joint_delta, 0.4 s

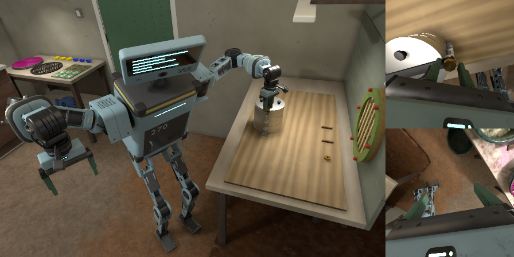R joints 24 122 17 94 124 -102 13, 379 -485 428, 0 0 -100, 0 -100 0, 110. L joints 93 109 -67 119 -82 90 -168, 291 546 206, 0 0 -100, 2 -100 0, 40. Torso joints 434. Base. Camera 1036 -499 973, -67 47 -58, 61 79 -7

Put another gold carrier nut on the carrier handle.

L502498516498506518503500 B500500500
